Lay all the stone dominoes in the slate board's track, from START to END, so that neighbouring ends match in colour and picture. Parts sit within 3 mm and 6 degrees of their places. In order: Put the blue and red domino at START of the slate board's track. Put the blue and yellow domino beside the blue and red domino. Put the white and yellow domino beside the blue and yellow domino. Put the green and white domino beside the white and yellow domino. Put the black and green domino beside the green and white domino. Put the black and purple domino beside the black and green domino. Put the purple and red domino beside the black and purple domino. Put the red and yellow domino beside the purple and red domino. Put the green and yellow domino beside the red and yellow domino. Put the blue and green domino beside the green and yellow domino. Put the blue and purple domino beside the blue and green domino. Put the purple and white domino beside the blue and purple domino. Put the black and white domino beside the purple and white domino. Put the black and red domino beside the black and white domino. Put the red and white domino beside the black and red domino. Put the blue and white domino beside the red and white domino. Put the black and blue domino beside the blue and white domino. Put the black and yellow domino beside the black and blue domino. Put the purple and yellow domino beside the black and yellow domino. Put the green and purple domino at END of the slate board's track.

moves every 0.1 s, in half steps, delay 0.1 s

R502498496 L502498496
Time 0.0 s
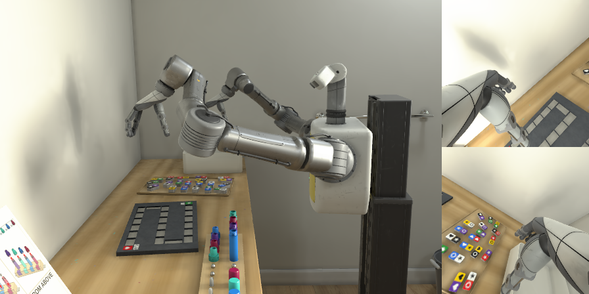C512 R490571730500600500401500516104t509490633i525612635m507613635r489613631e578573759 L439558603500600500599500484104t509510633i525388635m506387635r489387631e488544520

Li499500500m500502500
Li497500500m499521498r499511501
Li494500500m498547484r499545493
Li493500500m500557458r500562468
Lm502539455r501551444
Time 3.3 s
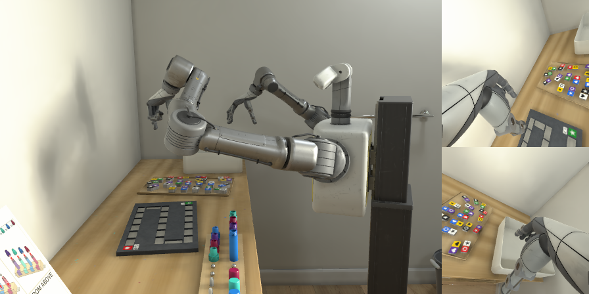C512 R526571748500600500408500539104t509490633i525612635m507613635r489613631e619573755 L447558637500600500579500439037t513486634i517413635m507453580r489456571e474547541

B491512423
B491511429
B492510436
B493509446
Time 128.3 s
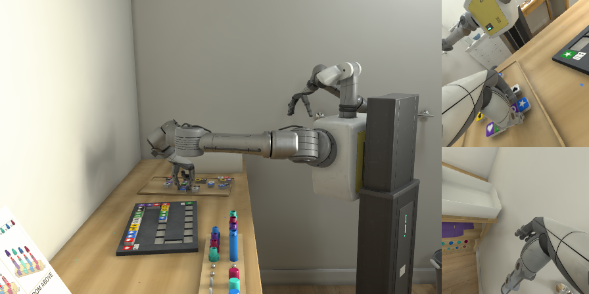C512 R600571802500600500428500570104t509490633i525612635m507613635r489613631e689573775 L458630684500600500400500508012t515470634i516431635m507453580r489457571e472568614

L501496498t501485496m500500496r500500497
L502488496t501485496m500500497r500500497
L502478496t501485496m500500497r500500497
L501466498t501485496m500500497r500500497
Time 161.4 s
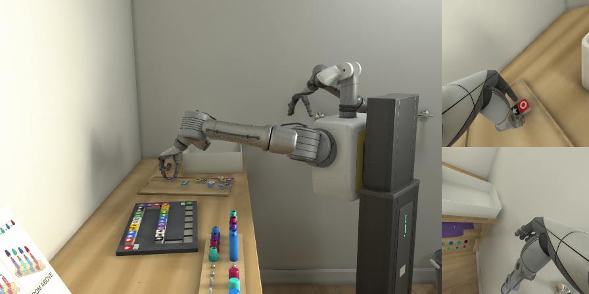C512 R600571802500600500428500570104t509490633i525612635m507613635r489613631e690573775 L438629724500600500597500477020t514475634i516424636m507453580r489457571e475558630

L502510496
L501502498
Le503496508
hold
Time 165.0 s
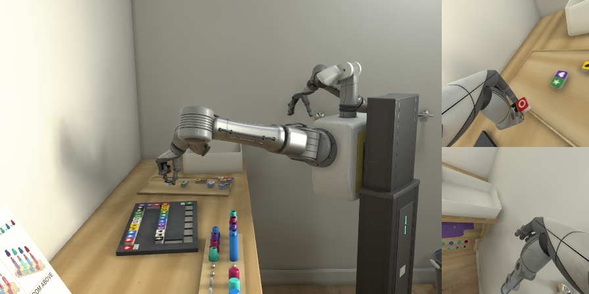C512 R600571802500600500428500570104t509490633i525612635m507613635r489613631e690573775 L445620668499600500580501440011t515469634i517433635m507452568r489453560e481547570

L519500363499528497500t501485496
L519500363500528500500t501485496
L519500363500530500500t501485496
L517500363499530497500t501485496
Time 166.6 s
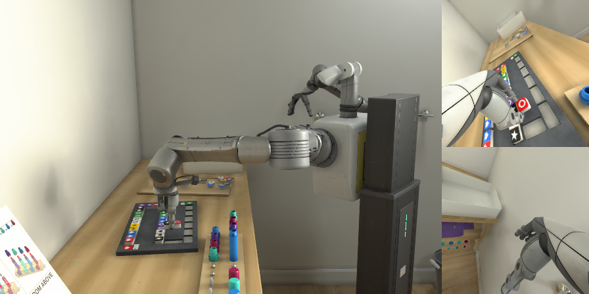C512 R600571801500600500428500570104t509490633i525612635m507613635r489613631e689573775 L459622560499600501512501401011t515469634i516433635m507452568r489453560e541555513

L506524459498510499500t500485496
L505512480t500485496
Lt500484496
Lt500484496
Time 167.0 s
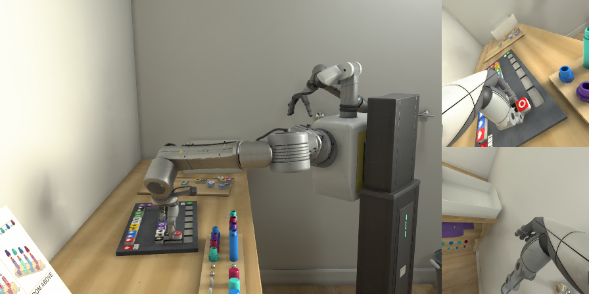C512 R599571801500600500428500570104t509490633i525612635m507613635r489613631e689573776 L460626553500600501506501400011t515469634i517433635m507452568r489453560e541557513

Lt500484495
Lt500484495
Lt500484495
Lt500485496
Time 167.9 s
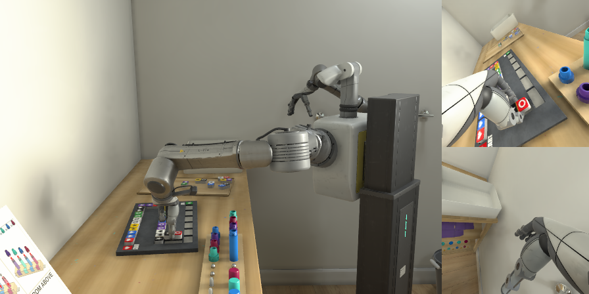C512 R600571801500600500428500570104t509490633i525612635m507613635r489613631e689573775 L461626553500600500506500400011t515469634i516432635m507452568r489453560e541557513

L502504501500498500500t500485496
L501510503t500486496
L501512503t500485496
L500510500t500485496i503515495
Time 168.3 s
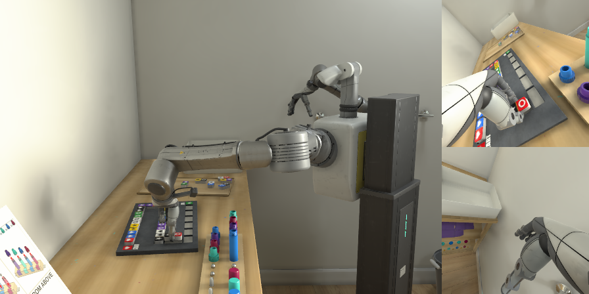C512 R600571801500600500428500570104t509490633i525612635m507613635r489613631e689573775 L460628553500600500507500400011t515468634i516432635m507452568r489453560e541557513

L503506499t500485496
L503502499t500485496
Lt500485496
Lt500485496
Lt500485496
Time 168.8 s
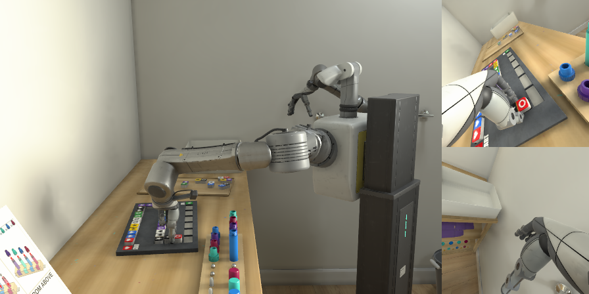C512 R600571801500600500428500570104t509490633i525612635m507613635r489613631e689573775 L460629553500600500507500400011t515469634i517432635m507452568r489453560e541557513

Lt500485496
Lt500485496
L501498498500496500500t500485496
L501498498500494500500t500485496
L503498499500494500500t500485496
Lt500485496
L503498499t500485496
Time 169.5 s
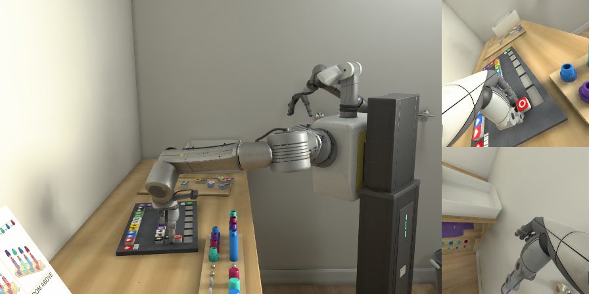C512 R599571801500600500428500570104t509490633i525612635m507613635r489613631e689573775 L460629553500600500510500401011t515469634i517432635m507452568r489453560e541557513

Lt501485496
Lt501488497i501512497
Lt500495499i500504499
Lt500501500i500499500
hold
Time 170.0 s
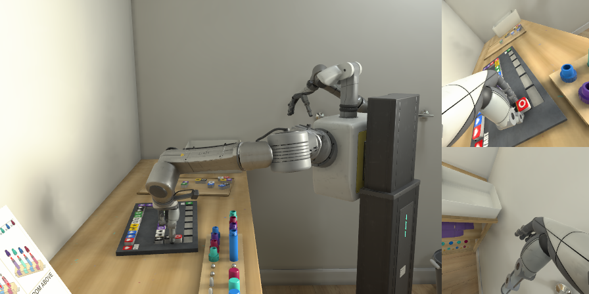C512 R600571801500600500428500570104t509490633i525612635m507613635r489613631e689573776 L460629553500600500511500401011t515469634i517432636m507452568r489453560e542557513

Lt500501500
Li500499500
Lt500502500i500497500
Lt499506500i500492500m500501503r500501503
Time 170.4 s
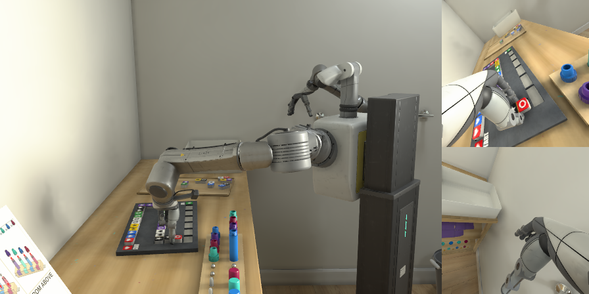C512 R599571801500600500428500570104t509490633i525612635m507613635r489613631e689573776 L460629553500600500511500401014t515471634i517430636m507452568r489453560e542557513

Lt499509500i500489500m500501506r500501505
Lt498510500i499489500m500500506r500501506
Lt498511500i499489500m500500507r500501506
Lm499500506r500502505
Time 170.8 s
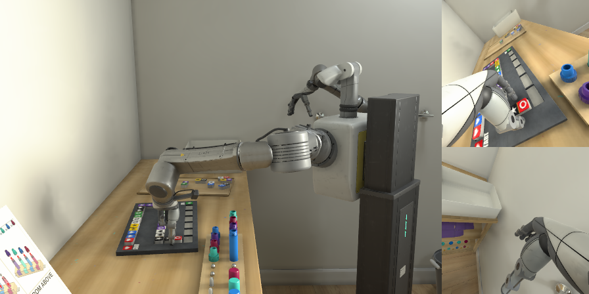C512 R600571801500600500428500570104t509490633i525612635m507613635r489613631e689573776 L460629553500600500511500401028t514480634i517419636m507453574r489454565e542557513

Lr500502504
Lt500501500m500500502
Li500499500
hold
L503496499
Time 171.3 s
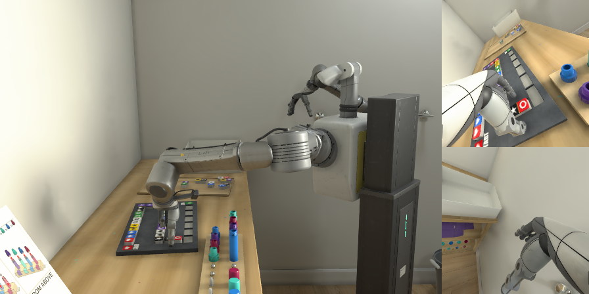C512 R600571801500600500428500570104t509490633i525612635m507613635r489613631e689573776 L460629553500600500511500401039t512487634i516412636m507453580r489457571e542557513

L503492499
L503488499
L502482501
L501474503
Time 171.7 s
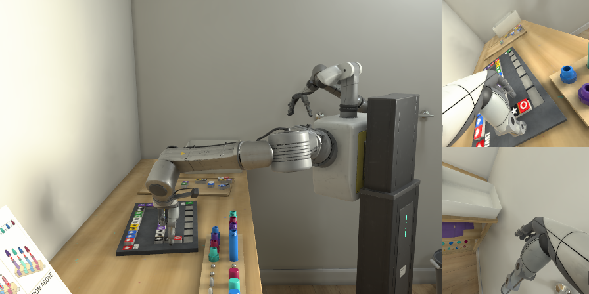C512 R600571801500600500428500570104t509490633i525612635m507613635r489613631e689573776 L461628553500600500511500401039t512487634i516411636m507453580r489457571e542556513

L494468522500494500500
L490468546500488500500e497490503
L485476577500482500500e486486507
L482486602499476502500e475482511
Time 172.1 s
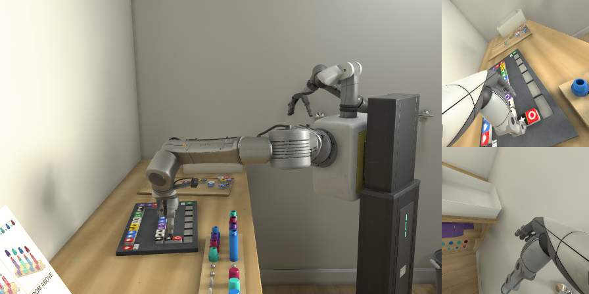C512 R600571801500600500428500570104t509490633i525612635m507613635r489613631e689573775 L459622560500600500516500401039t512487634i516411636m507453580r489457571e542555513

L481494619501472503500
L484496627502470501500
L488498631502470501500
L491500630501468503500
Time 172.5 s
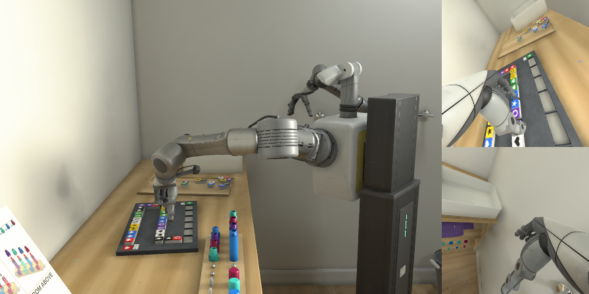C512 R600571801500600500428500570104t509490633i525612635m507613635r489613631e689573776 L455621584501600499536499407039t512487634i516411636m507453580r489457571e535549517

L498500629501468503500
L503498631502470501500e433484540
L509498629504470502500e427502544
L511498628503468503500
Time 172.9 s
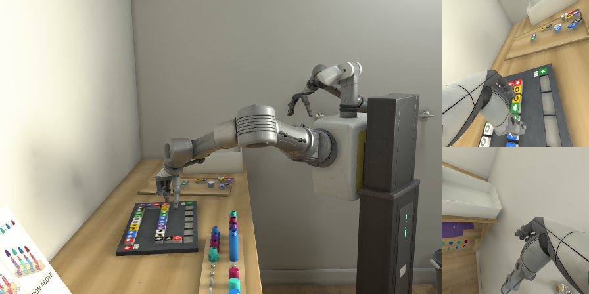C512 R600571802500600500428500570104t509490633i525612635m507613635r489613631e689573775 L454621611501600499555498417039t512487634i516411636m507453580r489457571e522543524

L517498625503468503500
L520498624503470503500
L525498624502470501500
L528498621502468501500
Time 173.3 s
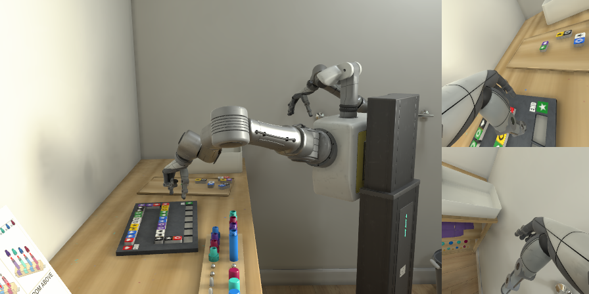C512 R600571802500600500428500570104t509490633i525612635m507613635r489613631e689573775 L457621637500600499572499431039t512487634i516411636m507453580r489457571e505544536

L533498619502468501500
L539498617502468501500e415510624
L545498618502470501500e422508640
L549496617501470503500e432506652
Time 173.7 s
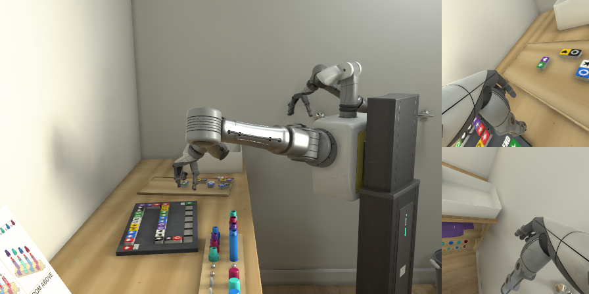C512 R600571802500600500428500570104t509490633i525612635m507613635r489613631e689573775 L464621662501600500586500449039t512487634i516411636m507453580r489457571e487547558

L556498614500468500500e444508659
L558498613500468500500e459504666
L563498613500470500500e476502672
L568500611500470500500e491504672
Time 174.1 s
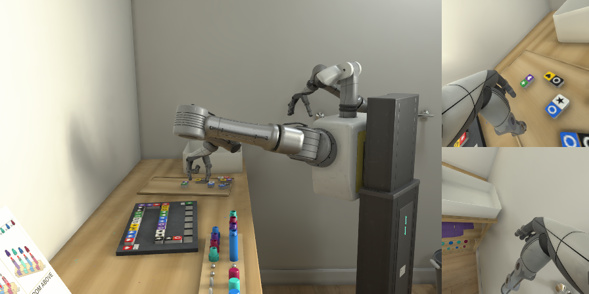C512 R600571802500600500428500570104t509490633i525612635m507613635r489613631e689573775 L475621686500600500595500469039t512487634i516411636m507453580r489457571e475548589

L573498609500470500500e507504671
L577500606499470502500e521506666
L571504594499472502500e534508652
L564508580502476501500e538510628
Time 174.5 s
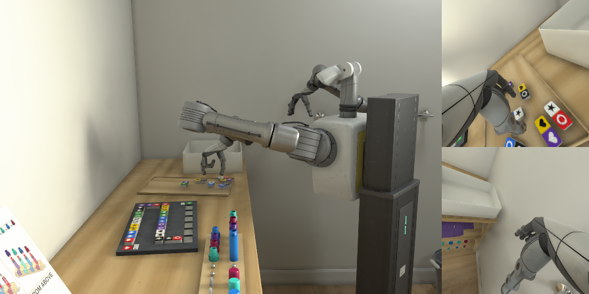C512 R600571802500600500428500570104t509490633i525612635m507613635r489613631e689573775 L490621708500600499600500491039t512487634i516411636m507453580r489457571e476548624

L550510558502484501500
L533512537501490498500
L517508516501494498500
hold
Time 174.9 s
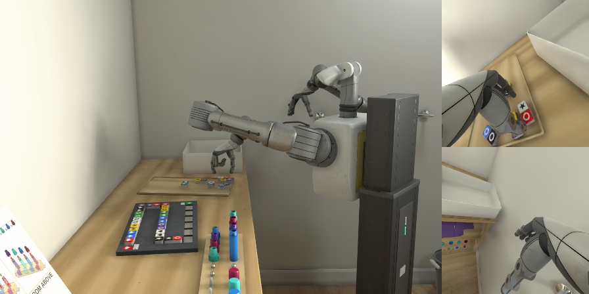C512 R600571802500600500428500570104t509490633i525612635m507613635r489613631e689573775 L499624720500600499600500502039t512487634i516411636m507453580r489457571e482550644

L501498498502500501500
hold
hold
L499508497
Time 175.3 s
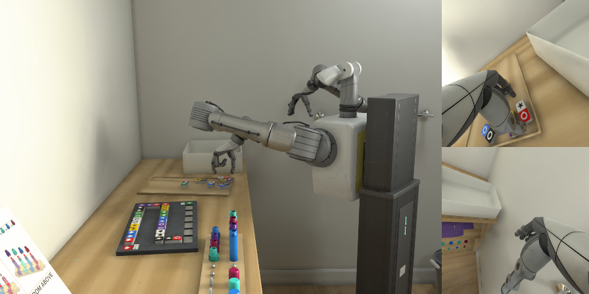C512 R600571802500600500428500570104t509490633i525612635m507613635r489613631e689573775 L499624720500600500600500503039t512487634i516411636m507453580r489457571e483551646

L500518496
L502526496
L502524496
L499520497
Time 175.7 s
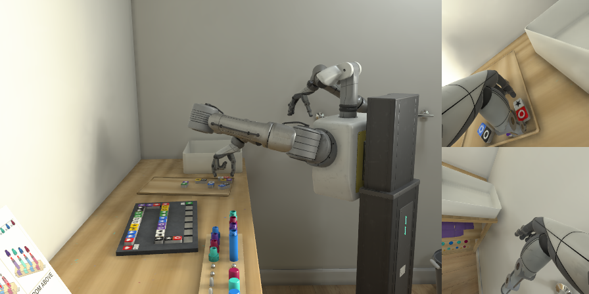C512 R600571802500600500428500570104t509490633i525612635m507613635r489613631e689573775 L499628720500600500600500503039t512487634i516411636m507453580r489457571e482553646

L499514497
hold
hold
hold
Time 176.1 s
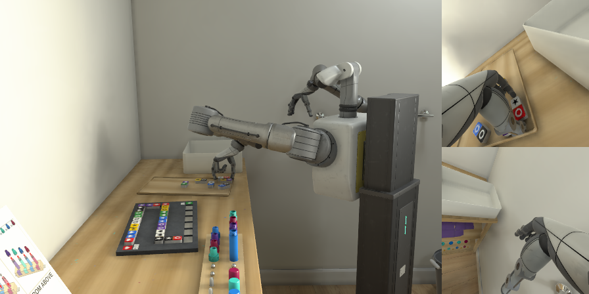C512 R600571802500600500428500570104t509490633i525612635m507613635r489613631e689573775 L499630720500600500600500503039t512487634i516411636m507453580r489457571e482555647

hold
hold
L500500496
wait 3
Lt500499500i500503500
Lt500497500i500505500
Li500505500
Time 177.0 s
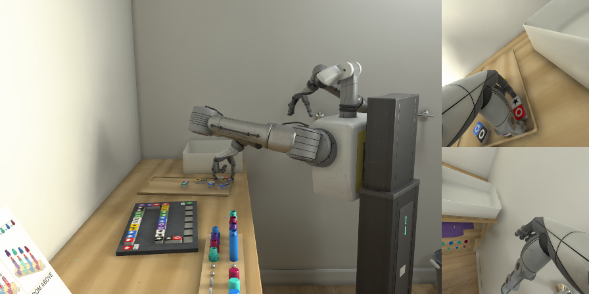C512 R600571802500600500428500570104t509490633i525612635m507613635r489613631e689573775 L499631720500600500600500503038t512487634i516413636m507453580r489457571e482555646

Li500505500
Lt500498500i500505500
Li500505500
Lt500501500i500501500
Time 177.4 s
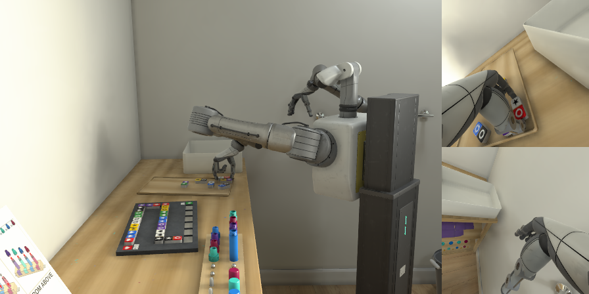C512 R600571802500600500428500570104t509490633i525612635m507613635r489613631e689573775 L499631720500600500600500503033t513485634i516419636m507453580r489457571e482555646

Lt500495499i501506499m500500499r500500499
L499498497t500488499i501512498m500500496r500500497
Lt501484498i502515497
L499494497t501485498m500500497r500500497
L501488498t501483497i501517496m500500497r500500497
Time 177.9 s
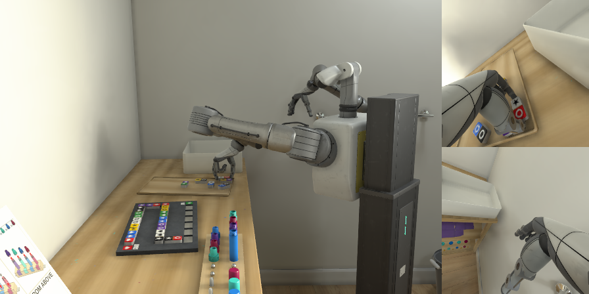C512 R600571802500600500428500570104t509490633i525612635m507613635r489613631e689573775 L499631720500600500600500503031t513484634i517421635m507453576r489457569e482555646

L501478498t501483498i501517497m500500497r500500497
L501468498t501483498m500500497r500499497
L492460488t501483498m500500497r500499497
L478456472t501483497m500500497r500499497e493468468
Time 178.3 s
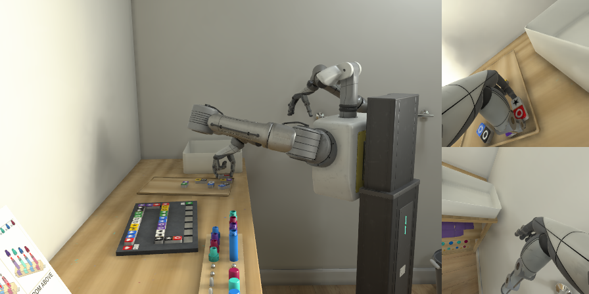C512 R600571802500600500428500570104t509490633i525612635m507613635r489613631e689573775 L499627720500600500600500503030t513483634i516421636m507453573r489456565e482553646

L456462451500498500500t501483497m500500497r500499497
L438476430t501483497m500499497
L425490415500496500500t501483497r500499499
L414498405500496500500t501483497r500498499e473500391
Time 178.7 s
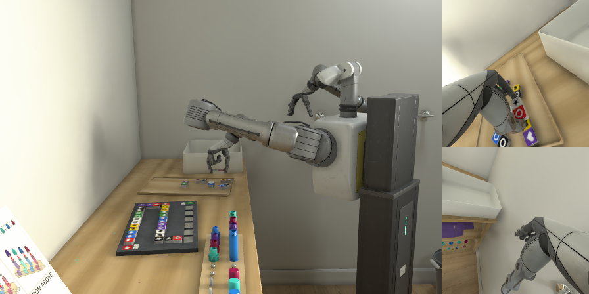C512 R600571802500600500428500570104t509490633i525612635m507613635r489613631e689573775 L491620711500600500600500503031t513483634i516421636m507452569r489455561e479548634

L416504406500496500500t501483497e481496392
L425508415t501483497
L441512433500498500500t501483497
L456518451t501483498
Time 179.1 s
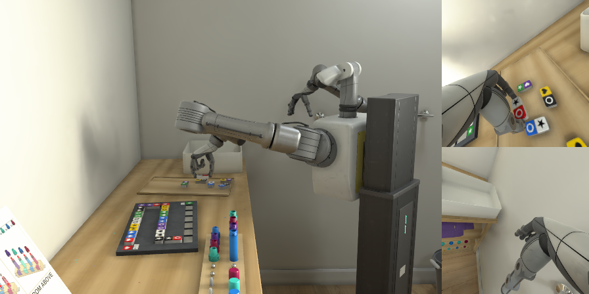C512 R600571802500600500428500570104t509490633i525612635m507613635r489613631e690573775 L474620693500600501600500506031t513483634i516421636m507452568r489453560e474548611

L472516470499498502500t501483498
L490508484t501483498
Lt501483497
L503498499t501483497
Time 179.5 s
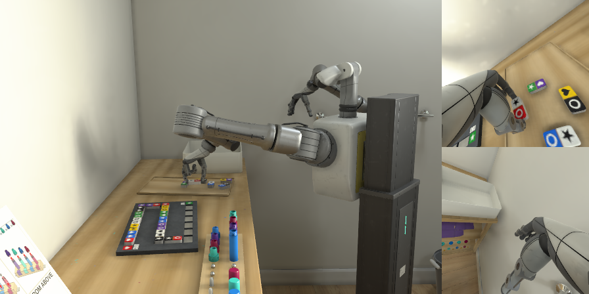C512 R600571802500600500428500570104t509490633i525612635m507613635r489613631e690573775 L468624686500600500600500507031t513483634i516421636m507452568r489453560e473550603

Lt501483497
Lt501483497
Lt501483497
L498508499t501483497
L498520499501498498500t501483498
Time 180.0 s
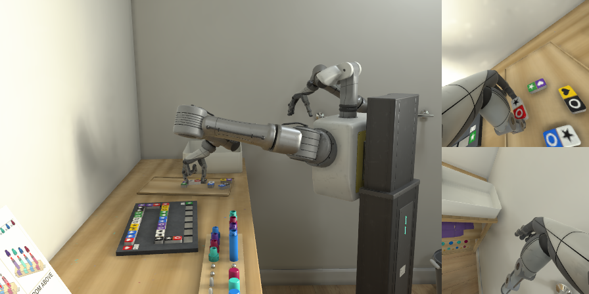C512 R600571802500600500428500570104t509490633i525612635m507613635r489613631e689573775 L468624686499600500600501507031t513483634i516421636m507452568r489453560e473550603

L498526499t501483498
L499524497t501483498
L501518498t501483497
L502512496t501483497
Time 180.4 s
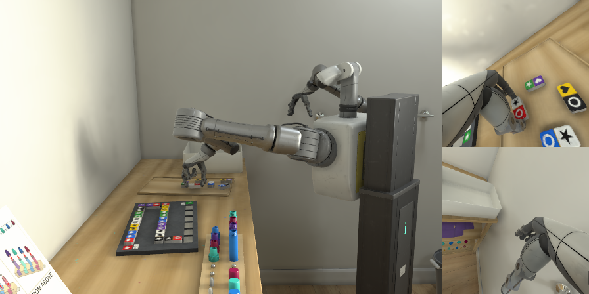C512 R600571802500600500428500570104t509490633i525612635m507613635r489613631e689573775 L468629686500600500600500508031t513483634i516421636m507452568r489453560e473553604

Lt501483497
Lt501483497
Lt501483497
Lt501483498
Lt500487498i501513497
Lt500495499i500505499
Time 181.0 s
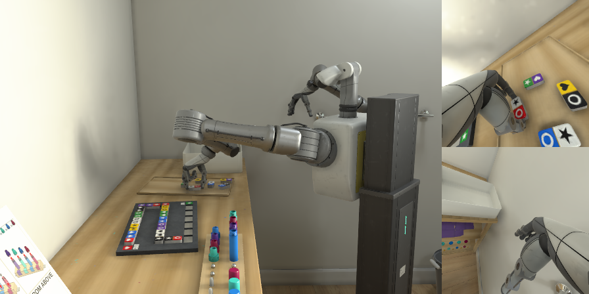C512 R600571802500600500428500570104t509490633i525612635m507613635r489613631e690573775 L468630686500600500600500508031t513483634i516421636m507452568r489453560e473554604

Lt500500499i500499500
Lt500501500
hold
Li500499500
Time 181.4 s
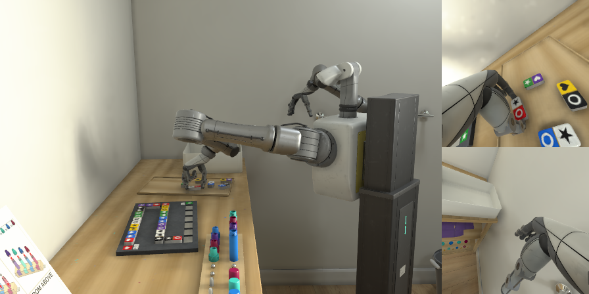C512 R600571802500600500428500570104t509490633i525612635m507613635r489613631e690573775 L468630686500600500600500508034t513485633i516419636m507452568r489453560e473554604

Lt500502500i501497500
Lt499505500i500492500m500501503r500501503
Lt499504500m500501506r500501505
Lt500501500m500500506r500501506
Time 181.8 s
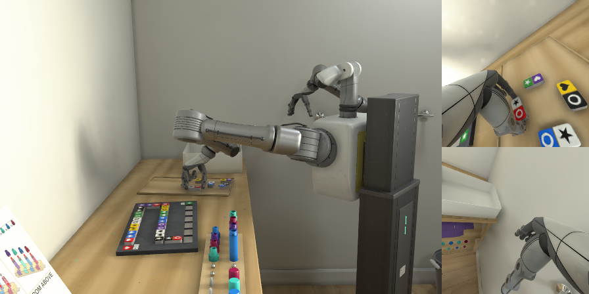C512 R600571802500600500428500570104t509490633i525612635m507613635r489613631e690573775 L468630686500600500600500508038t512488634i516415636m507452569r489453561e473554604

Lt500498500m500500507r500501506
L501498498m500500506r500502505
Lr500502504
L501492498t500499500m500500502
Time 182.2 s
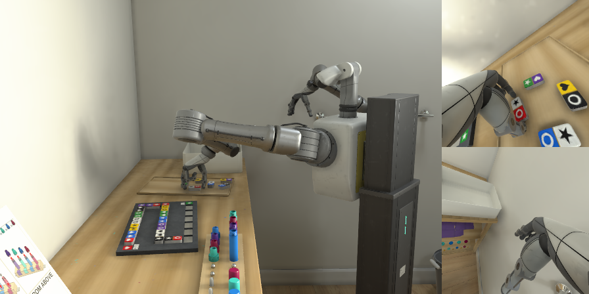C512 R600571802500600500428500570104t509490633i525612635m507613635r489613631e690573775 L468630686500600500600500508040t512488634i516411636m507453578r489455569e473554604

L501488498
L501478498
L501470498500502500500
L499472497500514500500e504482486
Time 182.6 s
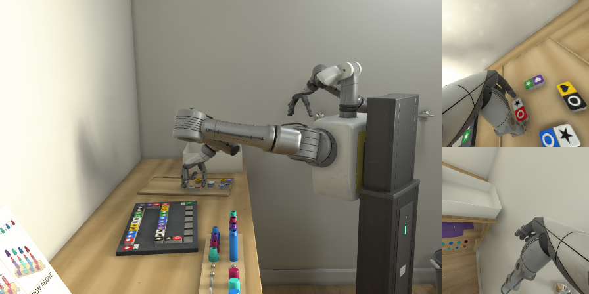C512 R600571802500600500428500570104t509490633i525612635m507613635r489613631e690573775 L468628686500600500600500508039t512487634i516411636m507453580r489457571e473553604

L499480497500526500500e504486478
L499490497500522500500
hold
hold
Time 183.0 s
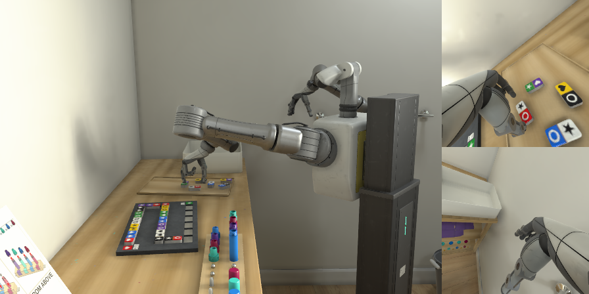C512 R600571802500600500428500570104t509490633i525612635m507613635r489613631e690573775 L468624686500600500600500495039t512487634i516411636m507453580r489457571e473550600

hold
L501498498500528500500i500501500
L499498497500558500500t500497501i500504500
L498498495502574501500t501493501i500508500
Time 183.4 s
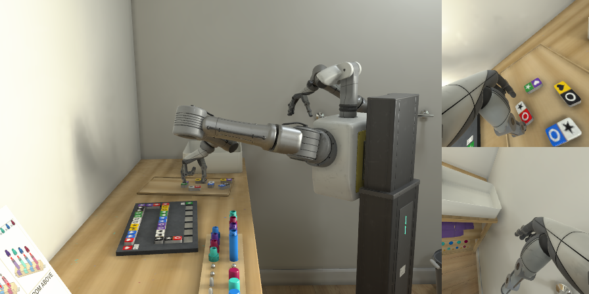C512 R600571802500600500428500570104t509490633i525612635m507613635r489613631e690573775 L468624686500600500599500488039t512487634i516411636m507453580r489457571e474550598

L497498497502580501500t501491500i500510500e511498424
L497498497503584499500t501493500i500505500
L496498498503584499500t501493500i500505500
L496498498503584499500t500500499i501506499
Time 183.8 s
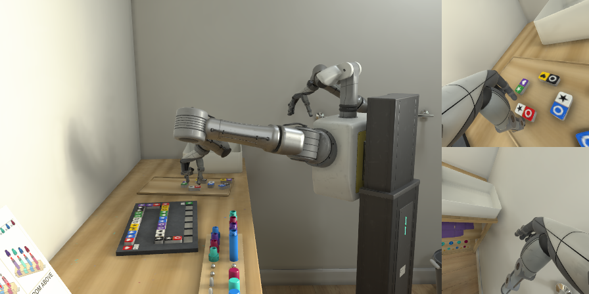C512 R600571802500600500428500570104t509490633i525612635m507613635r489613631e690573775 L467624686500600499578500437026t514479634i516421636m507453580r489457571e476550584

L498498499502582501500t500501500i500502500
L496496498502574501500t500499500i500501500e509474489
L498496499501564498500t500496500i500503500
L498494499503546499500t501490498i501510498m500500498r500500498
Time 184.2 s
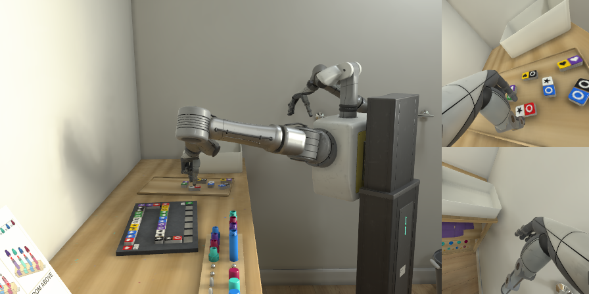C512 R600571802500600500428500570104t509490633i525612635m507613635r489613631e689573775 L467624686499600499531500405023t514477634i516424636m507453580r489457571e478547577

L501496498503530499500t500499500i499500500m500500501r500500501
L499498497500516500500i499496500r500500501
L501498498
Li500498500
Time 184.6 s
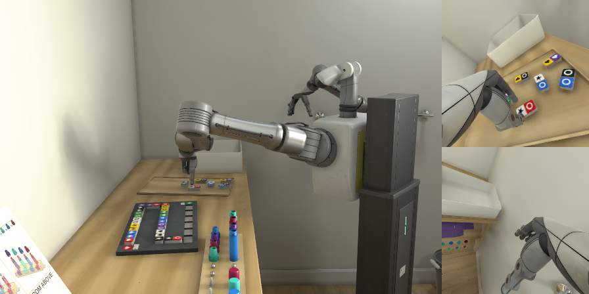C512 R600571802500600500428500570104t509490633i525612635m507613635r489613631e689573775 L466624686500600500507500400018t515473634i516426635m507453580r489457571e479544578

hold
L501500498
L501510498
L499520497
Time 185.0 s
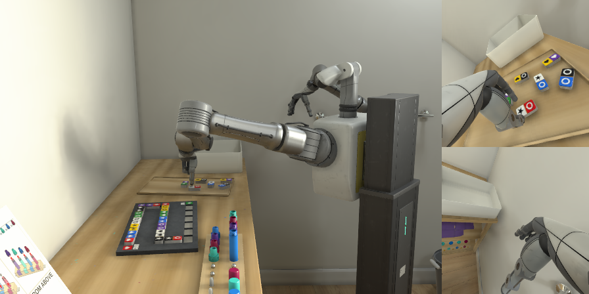C512 R600571802500600500428500570104t509490633i525612635m507613635r489613631e689573775 L466624686500600500507500400020t514474634i516425635m507453581r489457571e479544578

L499524497500502500500
L501524498
L501520498
L501514498
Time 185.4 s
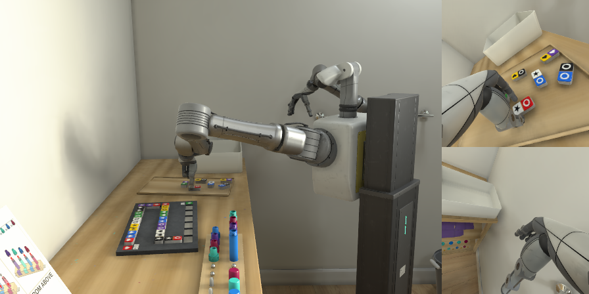C512 R600571802500600500428500570104t509490633i525612635m507613635r489613631e689573775 L466629686500600500506500400020t514474634i516425635m507453581r489457571e478546579

hold
hold
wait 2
Lt500498500i500501500
Lt501495500i500504500
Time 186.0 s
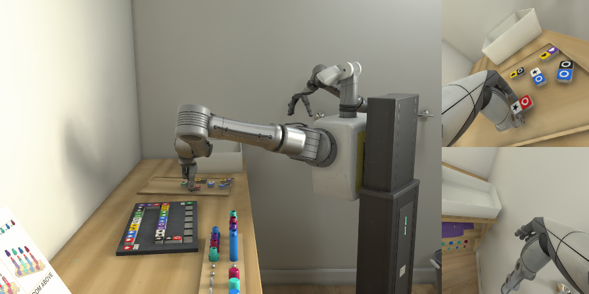C512 R600571802500600500428500570104t509490633i525612635m507613635r489613631e689573775 L466630686500600500506500400020t514474634i516425635m507453581r489457571e477547579

Lt501495500
Lt501495500i500504500
Lt501496500i500504500
Lt501496500i500504500
